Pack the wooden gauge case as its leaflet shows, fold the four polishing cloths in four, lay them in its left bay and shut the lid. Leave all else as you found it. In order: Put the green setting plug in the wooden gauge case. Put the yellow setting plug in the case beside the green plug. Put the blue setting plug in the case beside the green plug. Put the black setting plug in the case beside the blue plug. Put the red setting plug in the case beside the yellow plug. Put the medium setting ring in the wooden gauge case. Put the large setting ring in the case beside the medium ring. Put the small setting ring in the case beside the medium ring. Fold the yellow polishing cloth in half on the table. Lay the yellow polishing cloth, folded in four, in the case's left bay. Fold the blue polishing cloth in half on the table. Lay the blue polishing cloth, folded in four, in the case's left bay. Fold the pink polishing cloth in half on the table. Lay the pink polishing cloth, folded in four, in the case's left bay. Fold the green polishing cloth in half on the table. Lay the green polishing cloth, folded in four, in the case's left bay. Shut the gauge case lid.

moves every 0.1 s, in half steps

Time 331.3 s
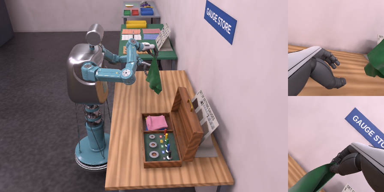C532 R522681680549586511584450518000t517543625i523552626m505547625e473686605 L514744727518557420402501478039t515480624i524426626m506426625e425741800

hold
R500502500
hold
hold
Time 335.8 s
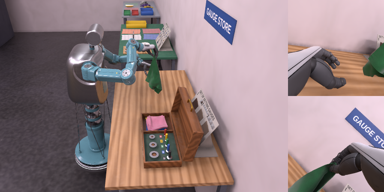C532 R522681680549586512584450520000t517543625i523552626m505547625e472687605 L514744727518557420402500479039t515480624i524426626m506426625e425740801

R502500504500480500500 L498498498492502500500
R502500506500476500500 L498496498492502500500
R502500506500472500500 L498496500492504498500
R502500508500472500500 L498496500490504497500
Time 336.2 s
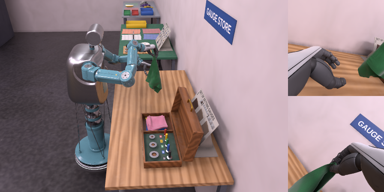C532 R522681682546586520580450534000t516543625i523552626m505547625e471689601 L514743726516552416402500481039t515480624i524426626m506426625e424741801

R502500508500472500500 L496496498490504499500
R502500508500472500500 L496496498490504499500
R502500506500472500500e493502486 L496498498492504500500
R502500506500472500500 L498498498492504498500
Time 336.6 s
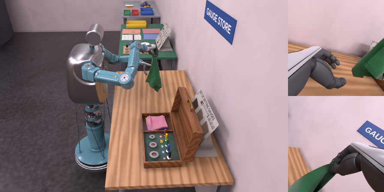C532 R522681684541587528571450549000t516543625i523552626m505547625e470691598 L513742726514546412401499483039t515480624i524426626m506426625e423740802

R502500508502472500500 L496496498490504497500
R502502508502472502500 L496496498490504499500
R504502508500472502500 L498496498490504499500
R504500508500472500500 L498498498492504500500
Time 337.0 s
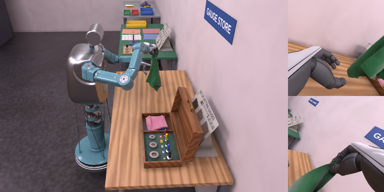C532 R523682686534587536560450563000t516543625i523552626m505548625e469693597 L512741725512540409401499487039t515480624i524426626m506426625e422740802

R502500508500472500500 L496498498490504499500
R502500508500472500500 L496496498490504499500
R502500508500472500500 L496496496490504497500e498496506
R504502508500472500500 L496498496492504498500
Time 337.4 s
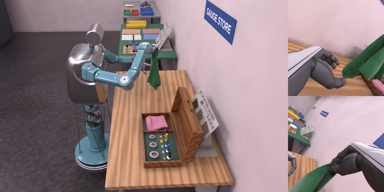C532 R523682688526587543546450573000t516543625i523552626m505548625e470694599 L511740724510534406401499489039t515480624i524426626m506426625e421740803

R504502508500472500500 L498498498492504500500
R501500510500472500500 L498496498490504499500
R501500510500474500500 L496496498490504499500
R501500510500474500500 L496496498490502499500
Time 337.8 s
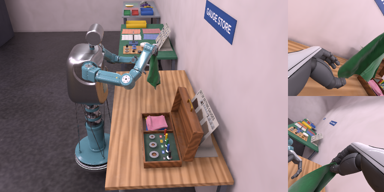C532 R523682690517587547531450581000t516543625i523552626m505548625e472695604 L511739724507527404400499492039t515480624i524426626m506426625e421740803

R504500508500472500500 L498496498490502499500
R504500508500472500500 L498498498490504497500
R503500510500472500500 L498498498492504498500
R503500510500474500500 L496496498492504500500
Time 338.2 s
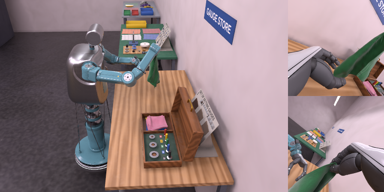C532 R523682692507587550514450586000t515543625i523552626m505548625e475694611 L510739723505521402400500494039t515480624i524426626m506426625e420741802

R502500506500480500500 L496496498494502500500
R500502504498488500500 L498498498496502500500
R500500502498494498500
hold
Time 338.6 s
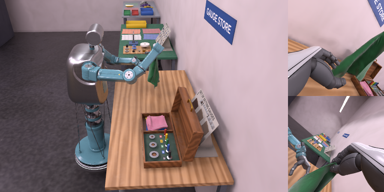C532 R523682693502587550504450587000t515543625i523552626m505548625e476692616 L509738723504518402400500496039t515480624i524426626m506426625e420742801

hold
hold
hold
hold
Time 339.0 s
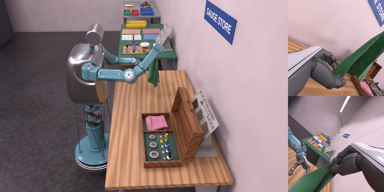C532 R523682693502587549504450587000t515543625i523552626m505548625e476692616 L510738723504518402400500496039t515480624i524426626m506426625e420742801

hold
hold
hold
hold
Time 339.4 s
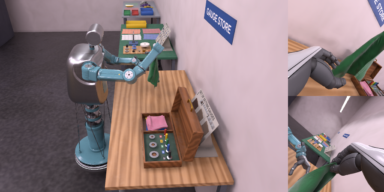C532 R523682693502587549504450587000t515543625i523552626m505548625e476692616 L510738723504518402400500496039t515480624i524426626m506426625e420742801

hold
hold
hold
hold
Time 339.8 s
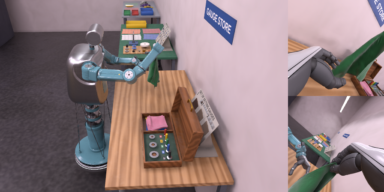C532 R523682693502587549504450587000t515543625i523552626m505548625e476692616 L510738723504518402400500496039t515480624i524426626m506426625e420742801

hold
hold
hold
L498500494498496500500t500498500i500501500m500501500
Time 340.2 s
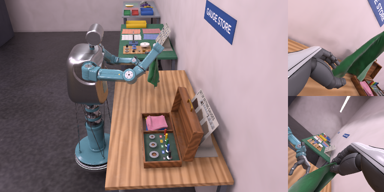C532 R523682693502587549504450587000t515543625i523552626m505548625e476692616 L510738723504517402400500496039t515480624i524426626m506426625e420742801

L495498484498492500500t501493499i500504499m500503499
L489494473498488500500t500497500i500503500m500502500
L486490469498484500500t500495499m500503499
L484490465498482498500t500489498i500505499m500506499
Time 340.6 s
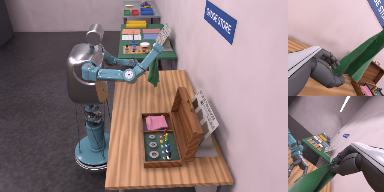C532 R523682693502587549504450587000t515543625i523552626m505548625e476692616 L507736717513516402401500486032t515476624i524429625m506429625e418744800

L486490465498482498500t500499500i500501500m500501500
L488490467498482500500t500495499i500504499m500503499
L490492467498482500500t500507501i500498501m500498501
L490492467498482500500t500505501
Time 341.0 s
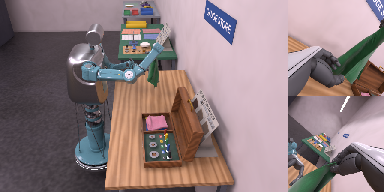C532 R523682693502587549504451587000t515543625i523552626m505548625e476692616 L505734710526514405404500474027t515473623i524431625m506431625e412756786

L490494467498482500500
L494494468498486500500
L500498466500492500500
L506502466
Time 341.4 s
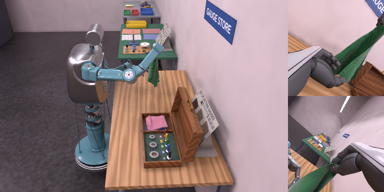C532 R523682693502587549504450587000t515543625i523552626m505548625e476692616 L505734703534514407406500466031t515476624i524430626m506430625e409763770

L510504466
L512504467e513502473
L512504467e515500483
L509504474e514498493
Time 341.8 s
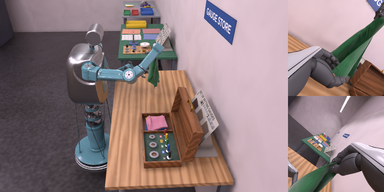C532 R523682693502587549504450587000t515543625i523552626m505548625e476692616 L507734696534514407406500466031t515476624i524430626m506430625e412764764

L505502484e512498501
L502502494e506498502
Le502500502
hold
hold
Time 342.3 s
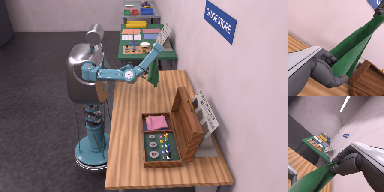C532 R523682693502587549504450587000t515543625i523552626m505548625e476692616 L508735695534514407406500466031t515476624i524430626m506430625e413764764

hold
Lt500495500i500506500m500505500
hold
Lt500495500i500506500m500505500
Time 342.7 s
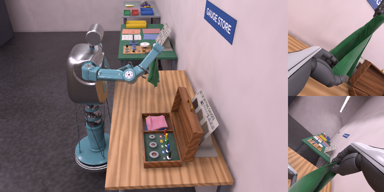C532 R523682693502587549504450587000t515543625i523552626m505548625e476692616 L508735695534514407406500466023t515473624i524435626m506434625e413764764

Lt500496500i500506500m500505500
Lt500496500i500506500m500505500
Lt500496500i500506500m500505500
Lt500496500i500507500m500505500
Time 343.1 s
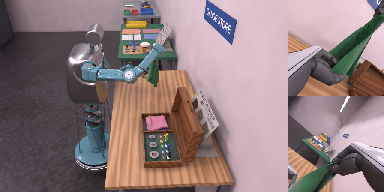C532 R523682693502587549504450587000t515543625i523552626m505548625e476692616 L508735695534514407406500466013t516468624i524441626m506439625e413764764

Lt500496500i500506500m500505500
Lt500496500i500507499m500505500
Lt500496500i500506499m500505500
Lt499495500m500505500
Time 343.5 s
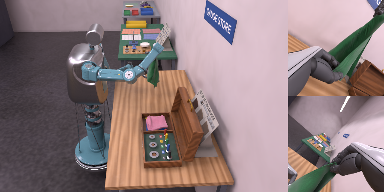C532 R523682693502587549504450587000t515543625i523552626m505548625e476692616 L508735695534514407406500466001t516464624i524449625m506445626e413764764

Lt499495500i500505500m500505500
Lt500495500i500504499m500505500
Lt500494499m500506499
Lt500492499
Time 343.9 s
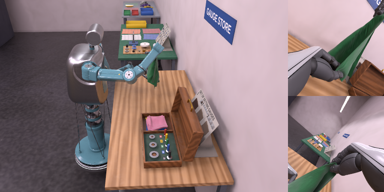C532 R523682693502587549504450587000t515543625i523552626m505548625e476692616 L508735695534514407406500466000t515462625i525451625m506449626e413764764

Lt500492498m500503498
Lt501484495i497506498m499507496
Lt502477490i496510496m499511493
Lt502476490i496511496
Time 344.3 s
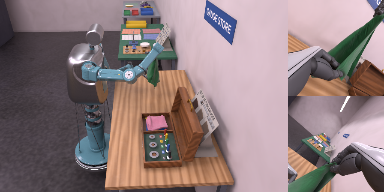C532 R523682693502587549504450587000t515543625i523552626m505548625e476692616 L508735695534514407406500466000t516459625i524450625m507451625e413764764

hold
hold
Lt502477490i496511495m497511494
Lt502476490
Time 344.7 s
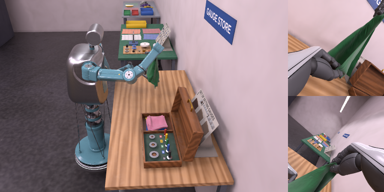C532 R523682693502587549504450587000t515543625i523552626m505548625e476692616 L508735695534514407406500466000t516459625i526451625m508451625e413764764

hold
hold
Li494510496
hold
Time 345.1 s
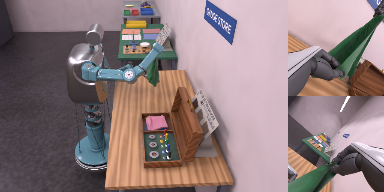C532 R523682693502587549504450587000t515543625i523552626m505548625e476692616 L508735695534514407406500466000t516458625i525451625m507451625e413764764

hold
hold
hold
hold
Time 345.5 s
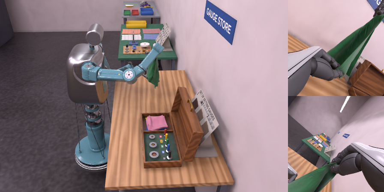C532 R523682693502587549504450587000t515543625i523552626m505548625e476692616 L508735695534514407406500466000t515459625i524451625m507451625e413764764

hold
hold
hold
hold
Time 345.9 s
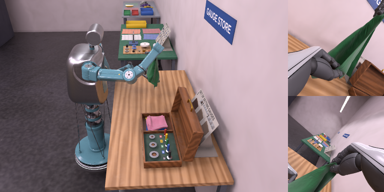C532 R523682693502587549504450587000t515543625i523552626m505548625e476692616 L508735695534514407406500466000t515459625i524451625m507451625e413764764

hold
hold
hold
hold
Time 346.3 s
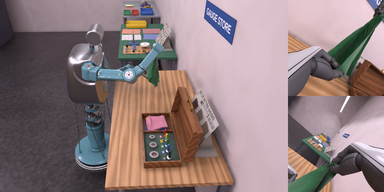C532 R523682693502587549504450587000t515543625i523552626m505548625e476692616 L508735695534514407406500466000t515459625i524451625m507451625e413764764

hold
hold
hold
R498500494502504502500 L500498506504500498500
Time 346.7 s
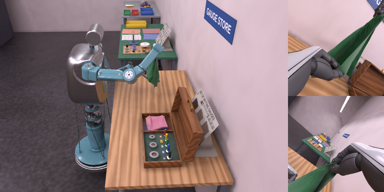C532 R523682693502587549504450587000t515543625i523552626m505548625e476692616 L508735695534514407406500466000t515459625i524451625m507451625e413764764

R499502488502510504500 L499496512510498499500
R499502482502514504500 L497494516514498499500
R497502480502516504500 L497492518516500499500
R495504482504518504500 L497492520518500499500
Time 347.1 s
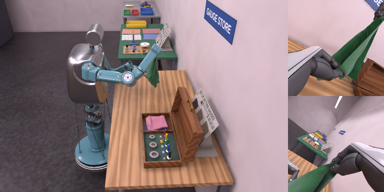C532 R523682689505586550515449585000t516543625i523552626m505548625e474695611 L507734699535523409406505465000t515459625i524451625m507451625e415763768

R495506480504520504500e486512457 L497492520520500499500
R493506478504520504500 L497490522522500497500
R493506476504520506500 L497486522522500497500m498510495
R493508478504522506500 L499486522524500497500
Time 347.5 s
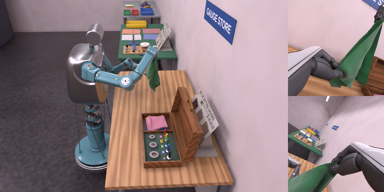C532 R522684685510585552529448580000t516543625i523552626m505548625e471698602 L507732704536537414407512466000t515459625i524451625m508451625e418760773

R493510478504524506500 L499484522526500499500
R491512476504524506500 L499484522526500499500
R491514476504526506500 L497482524526500497500e530474532
R491514476504526506500 L499480522526500497500e532472530
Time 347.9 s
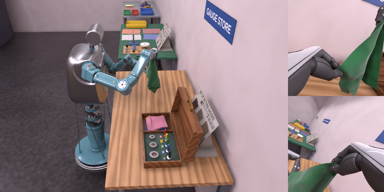C532 R520686680516584552546447572000t516543625i523552626m505548625e466700593 L506729709536552423407519469000t515459625i524451625m508451625e424755779

R491514478504526508500 L499478522526500497500e535472526
R491516478504526508500 L499478522528498497500i496512495
R491518478504528508500 L499478520528498497500
R489518479504528506500 L501476518528500497500
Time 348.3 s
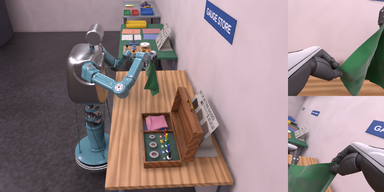C532 R518690675521584550562449559000t516543625i523552626m505547625e462702586 L506725714538565435408527473000t515459625i524451625m508451625e432750783

R489520481504528506500 L501474518528500499500
R489522481504528506500 L501474518528500499500
R489520481506526508500 L501474516528500497500
R489520483506526508500 L501474514528500497500
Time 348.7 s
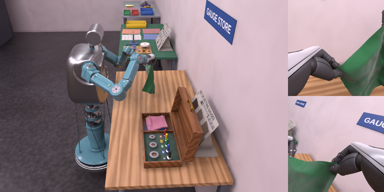C532 R516694671527583549575450544000t516543625i523552626m505547625e457703581 L506720718539577449408533479000t515459625i524451625m508451625e440742785

R489522485504526506500 L501472512526500497500
R489522487502526506500 L501474510526500497500
R489522489504524506500 L501474510524500497500
R488522491504524506500 L502474508524500499500
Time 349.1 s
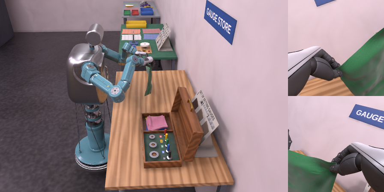C532 R514699669532583545583453528000t516543625i523552626m505547625e455705579 L507715721541584464409538486000t515459625i524451625m508451625e447735786

R488522491504522506500 L502474506524500499500
R488522493502522506500e500502500 L504476506522500499500
R490520493502520506500 L504478504520498499500
R490518495502518506500 L502478504518498499500
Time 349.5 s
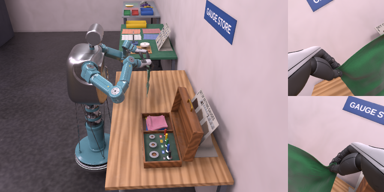C532 R512703667535584542589456514000t517543625i523553626m505547625e455706579 L507710722542588478409541491000t515459625i524451625m508451625e453727784

R492518498502516504500 L502480502518500497500
R492516498502516504500 L502482500516500499500
R492514500502514504500 L502484500512500499500
hold
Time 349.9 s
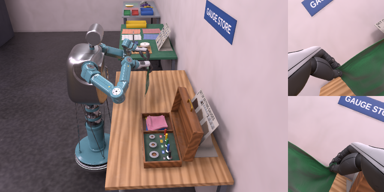C532 R510706666537584539591458504000t517543625i523553626m505547625e456708581 L508706723543589487410543495000t515459625i524451625m508451625e457722783

L500496502504500500500
R500500500 L500498500502500500500
L500500500
hold
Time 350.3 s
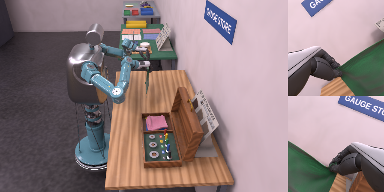C532 R510706666537584539591458504000t517543625i523553626m505547625e456708581 L508706723543590488410543496000t515459625i524451625m508451625e458722782

hold
hold
hold
hold
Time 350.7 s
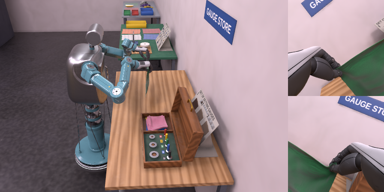C532 R510706666537584539591458504000t517543625i523553626m505547625e456708581 L508706723543590488410543496000t515459625i524451625m508451625e457722782

hold
hold
hold
hold
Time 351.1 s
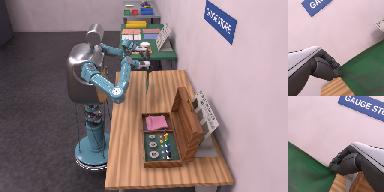C532 R510706666537584539591458504000t517543625i523553626m505547625e456708581 L508706723543590488410543496000t515459625i524451625m508451625e457722782

hold
hold
hold
hold
R492506498504494502500 L492506500
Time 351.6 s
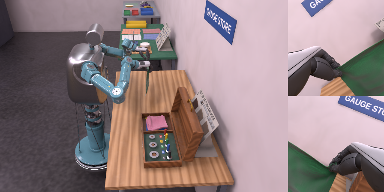C532 R510706666537584539591458504000t517543625i523553626m505547625e456708581 L508706723543590488410543496000t515459625i524451625m508451625e457722783

R484514497510488505500 L484514497502500502500
R474520495514482505500 L476522497504498506500
R470526494518478507500 L470528496506498508500e498504502
R470530494518478507500 L468534496506498506500
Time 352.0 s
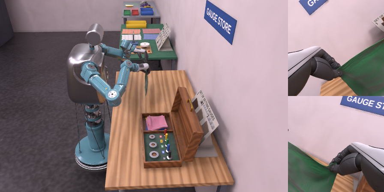C532 R505710666529581551591461511000t517543625i523553626m505547625e448711575 L503710722540591490408540496000t515459625i524450625m508451625e457723782

R474532497514482507500 L472536499506498506500
R482534499508490508500 L480536499504500508500
R492536500502496508500 L490536499500500508500
R502540500 L500538500
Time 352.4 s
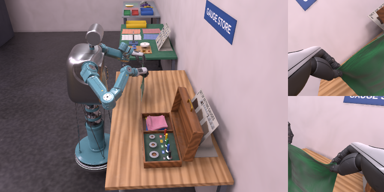C532 R501717666520579558592465517000t517543625i523553626m505547625e442713570 L499718722536593492407535496000t515459625i524450625m508451625e455726783

R512542501 L508540500500500502500
R518540501 L516542501
R524538501 L522542501
R528536501 L526538501
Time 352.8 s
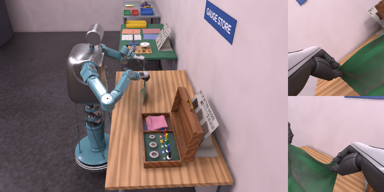C532 R504725666519579558592465517000t517543625i523553626m505547625e441717571 L501727722535594492406534496000t515459625i524450625m508451625e450731785

R528536501 L528534501
R530532502 L530532502
R532530502 L532532502
R534530500 L534532502
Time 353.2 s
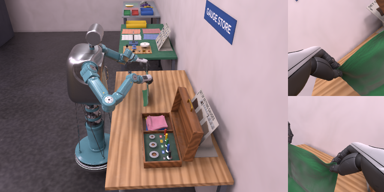C532 R511732666519580557592465517000t517543625i523553626m505547625e442720573 L508734723535594492406534496000t515459625i524450625m508451625e448733786

R534530502 L534530502
R534530502 L534528502e498500502
R532530502 L534530500
R532530500e511504513 L534530502
